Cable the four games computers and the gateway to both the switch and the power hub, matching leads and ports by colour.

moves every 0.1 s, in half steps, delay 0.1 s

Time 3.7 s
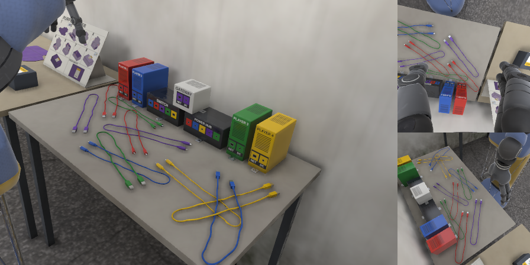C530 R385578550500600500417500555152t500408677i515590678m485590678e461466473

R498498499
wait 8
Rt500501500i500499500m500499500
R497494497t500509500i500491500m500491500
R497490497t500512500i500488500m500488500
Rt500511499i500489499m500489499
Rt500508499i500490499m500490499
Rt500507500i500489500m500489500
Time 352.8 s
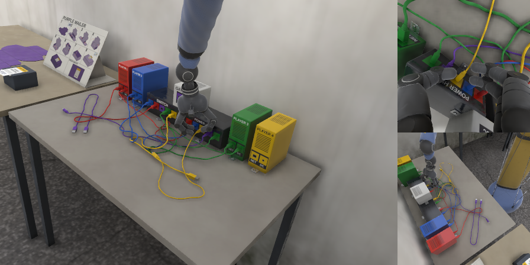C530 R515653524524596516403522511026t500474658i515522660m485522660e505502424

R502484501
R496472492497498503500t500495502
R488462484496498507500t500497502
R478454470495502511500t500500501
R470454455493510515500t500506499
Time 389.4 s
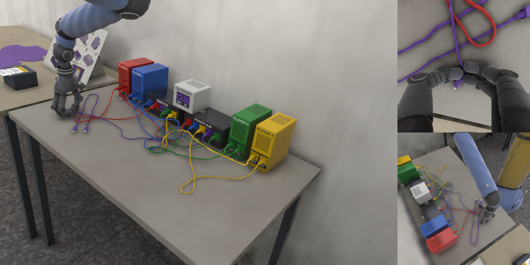C530 R379666559500600501460500408000t500488659i515509660m485509660e453533494

R499494496t500512492i500490494m500489494
R499484497t500512492m500489494
R499476497t500507496i500494497m500493496e503486503
R499468497t500504498i500497499m500496498
R499462497t500502499i500499500m500498499
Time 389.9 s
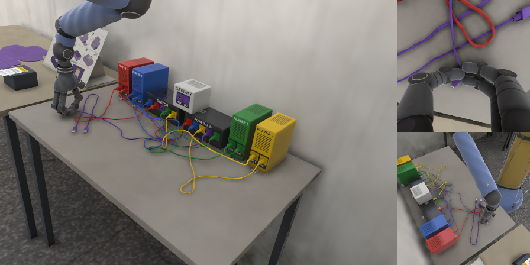C530 R379664559500600501461500408000t500490657i515506658m485507659e453532494

R498460499t500501500m500498500
R498462499i500499500
R499470497
R499476497
hold
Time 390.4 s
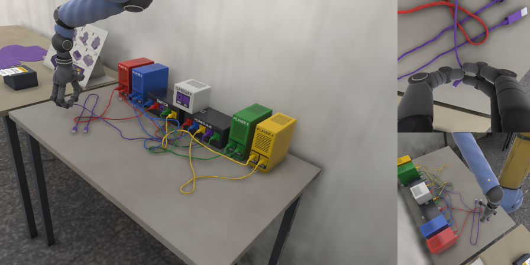C530 R379655559500600501461501408000t500489658i515506659m485507660e455528494

hold
hold
R503486497500502500500
R513470493500508500500
R526448489501516498500
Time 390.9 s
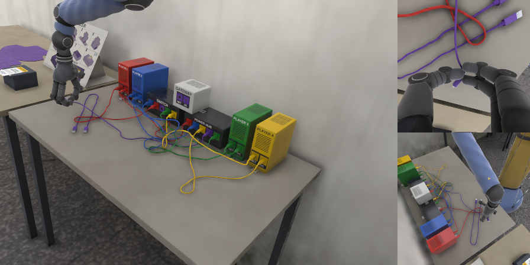C530 R380653559500600500459500409000t500489658i515506659m485507660e456527494

R537430482501524498500
R551410478503532499500
R557400478503536499500t500502499e558444462
R564404476503538499500e554424467
R572416472501538498500e554424462
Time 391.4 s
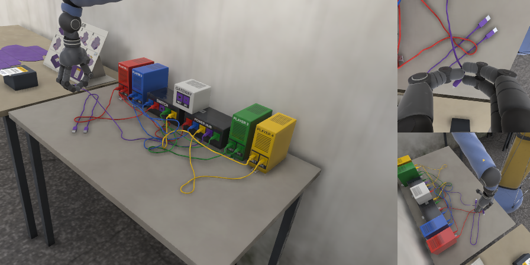C530 R392632554501600503438503422000t500489658i515506659m485507660e468517486

R584440467501538498500e557430451
R595462463501536498500e560452437
R606482458501536498500e562474423
R610492457502536501500e560488414
R612496456503538499500e560490408
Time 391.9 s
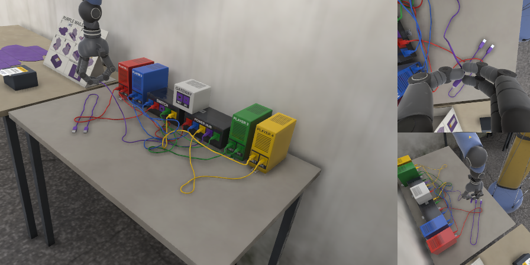C530 R416622545503600504415505447000t500489658i515506659m485507660e484502471

R612496456503538499500e553490410
R612496457503538499500e549488411
R612496457504536499500e545486409
R612498456504536499500e541484410
R612500456504536499500
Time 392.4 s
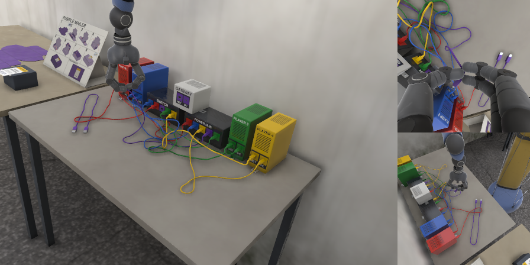C530 R446622534504600506403506478000t500489658i515506659m485507660e497498448

R612506457504538499500
R609512459504536499500
R601518467504532499500
R587524477504526499500
R564528491503520499500
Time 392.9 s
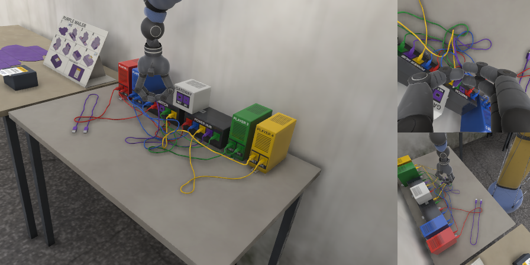C530 R475625525506600508401505509000t500489658i515506659m485507660e505495427

R544524501501512498500
R523518507
R510510507
R501502503
hold
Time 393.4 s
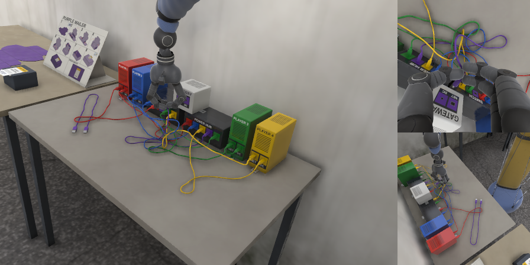C530 R483631526507599507402506517000t500489658i515506659m485507660e505496426

R499496497502500501500
hold
hold
hold
hold
R505498506500502500500
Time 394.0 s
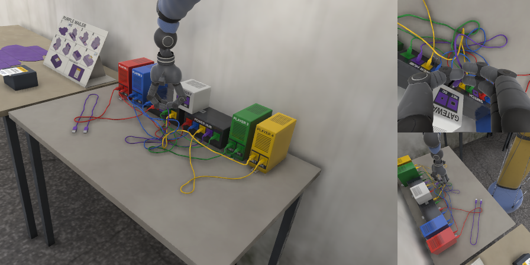C530 R484631526507599508402505516000t500489658i515506659m485507660e505496425

R514498515500504500500
R525498529500506500500
R532500537500506500500
R530500539500506500500
R526498531
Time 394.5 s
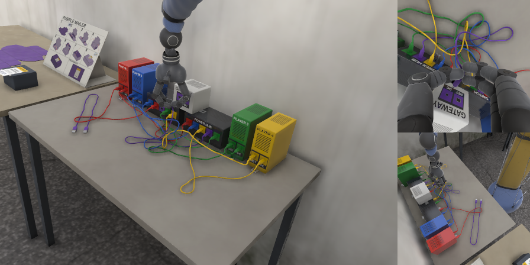C530 R489632531507599508402505520000t500489658i515506659m485507660e504498429

R516498522
R510498514
R506498508
R505498506503500497500
R503498505508500494500
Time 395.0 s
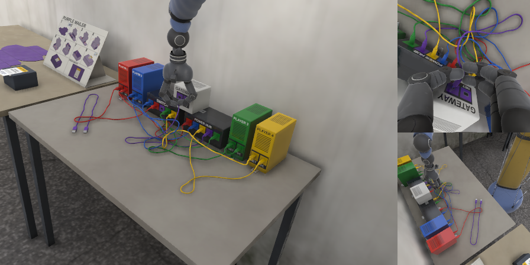C530 R494632537507600507402505522000t500489658i515506659m485507660e502499434

R503498503511500491500
R504496501511500491500
R501496503509500492500
hold
hold
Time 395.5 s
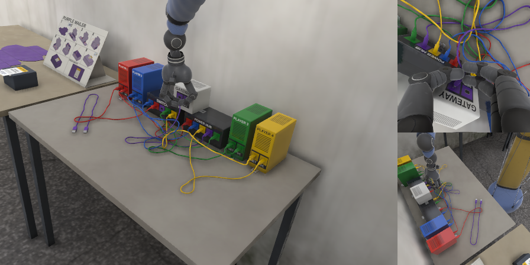C530 R494633538513598515403509522000t500490658i515506659m485508660e503499431

hold
hold
hold
hold
R500494500
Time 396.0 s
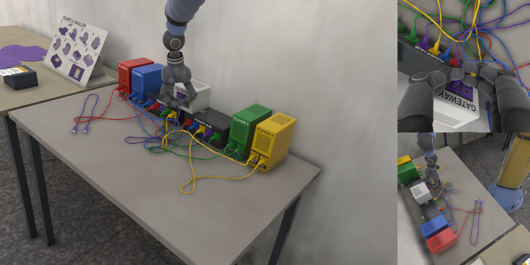C530 R494633538513598515403510522000t500490658i515506659m485508660e503499430

hold
R502494501503502497500
R501496503508500494500
R505496506508500494500
R510494509506500495500
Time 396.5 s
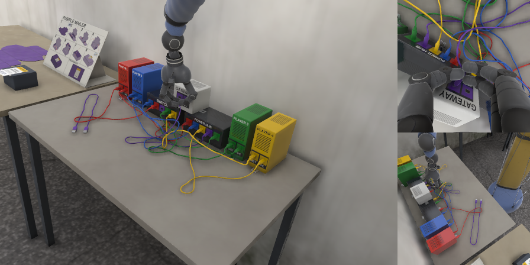C530 R495633539515597517403511522000t500490658i515506659m485508660e504498429

R513494512505502497500
R514496515
R516496516
R512496514
R512496516
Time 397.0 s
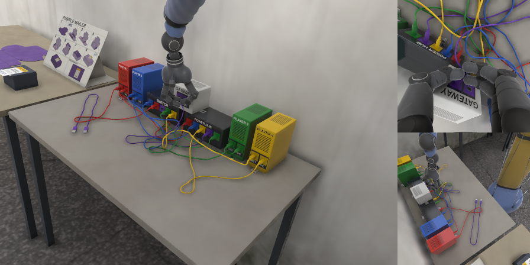C530 R496633540517596520403513523000t500490658i515506659m485511661e504499429

hold
hold
R504496508
R500496500t500498500i500503500m500498499
R499498497t500491500i500511501m500505499
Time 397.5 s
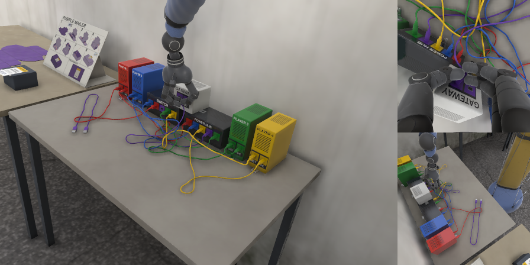C530 R497633540517596521403513523000t500490658i515506659m485512661e504499429

R499496497t500488501i500515501m500510499
R497494497498500499500t500489501i500515502m500510500
R493494496i500513501m500508500
R492494493t500498500i500506500m500503500
R494494492i500501500
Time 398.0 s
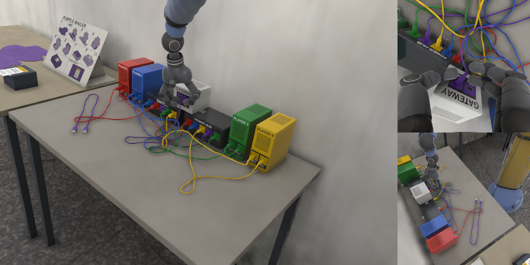C530 R496633540518596520403513523022t500477659i515522660m485521660e504498428

Ri500498500
hold
hold
R497492497
R494486494
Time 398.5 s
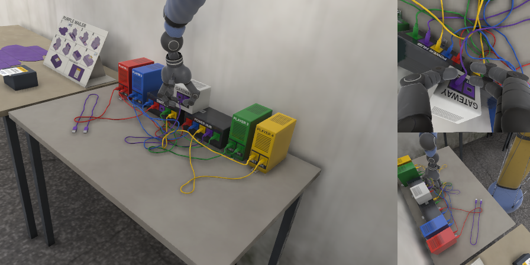C530 R496633539518596520403513523023t500477659i515522660m485522660e504498428

R486474485499500502500
R476462476494498505500
R467456465489490507500
R456458459486480506500
R450470459486464504500
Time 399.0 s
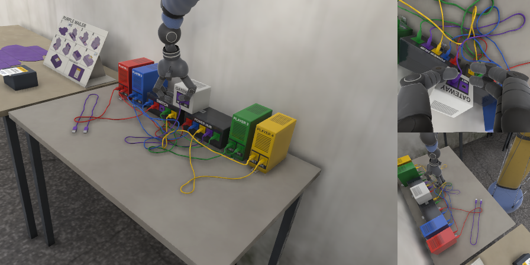C530 R491625534514598516402511518023t500477659i515522660m485522660e505496424

R444482464485450500500
R444496470486436498500
R445506481489430496500
R446514491489426495500e494504527
R446514504491426495500e491504537
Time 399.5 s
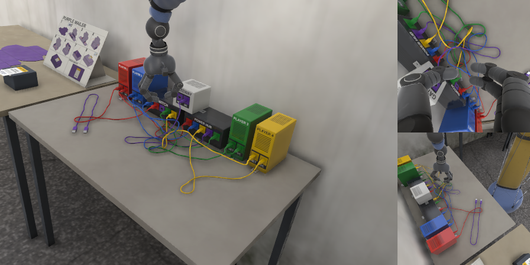C530 R477624526509599511407512466023t500477659i515522660m485522660e505495424

R447514515491426495500
R448516517490428497500
R445518514490426497500
R445516510493426496500
R442516503493426496500
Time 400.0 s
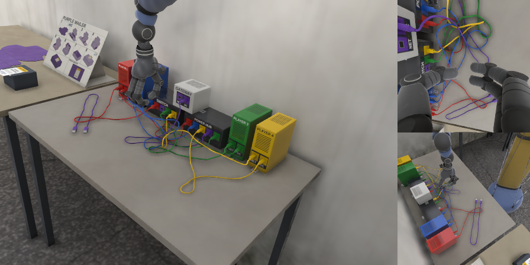C530 R463629530507600507449510415023t500477659i515522660m485522660e502498435

R441514500492426498500
R442514499494426498500
R440514498494426498500e484506537
R440514496494426498500
R440512498494426498500
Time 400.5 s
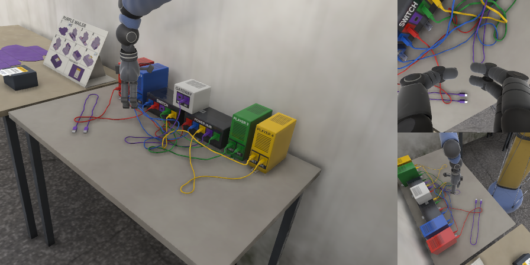C530 R449634531505600505513505401023t500477659i515522660m485522660e498501444

R440516496494426498500
R442514499494426500500
R442514499496426501500e480510538
R440514498496426501500e479506540
R440514498496424499500e479506540
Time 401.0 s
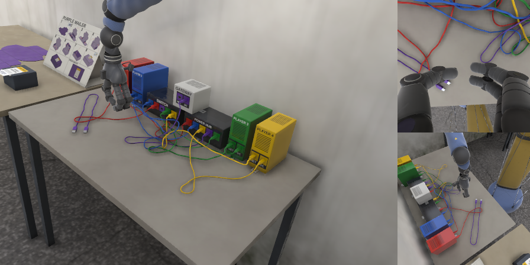C530 R434638531503600503572500431023t500477659i515522660m485522660e494503454

R440514498496426501500e477510539
R442514499496426501500e478510537
R440514498497426501500e475508538
R440514496497426501500
R442512497497428501500
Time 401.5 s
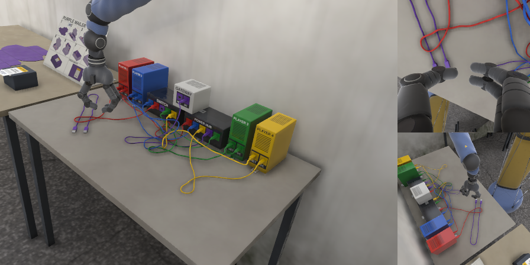C530 R418643531502600501600498492023t500477659i515522660m485522660e487505465

R448512498497434501500
R456510499497444501500
R467506498497458501500
R478502497499474502500
R488500498499488502500
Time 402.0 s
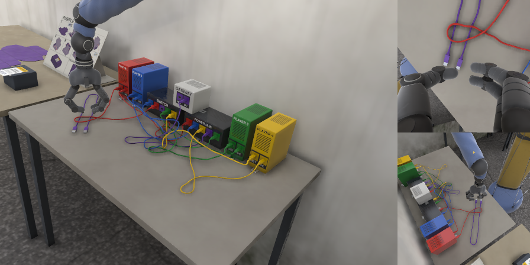C530 R407646531501600500591499540023t500477659i515522660m485522660e481507473

hold
hold
hold
hold
R496504501499500502500
R494516505499500504500
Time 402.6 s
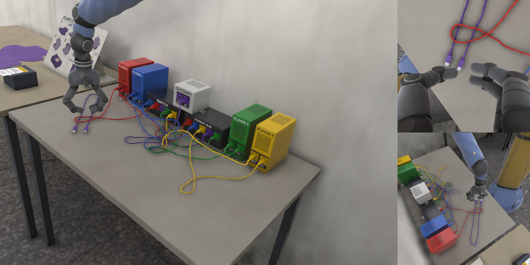C530 R407647531500600499590500543023t500477659i515522660m485522660e481507474

R491534510497500510500
R489548513496500511500
R489554513496500511500
R492552512497500510500e486526510
R494544505498500506500e486522510
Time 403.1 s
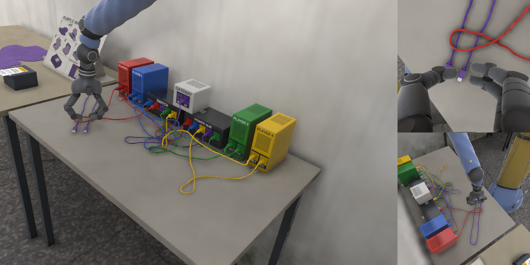C530 R404658534492600496590509543023t500477659i515522660m485522660e478513476

R496534501e489518507
R499520497502500501500
R499512497
hold
hold
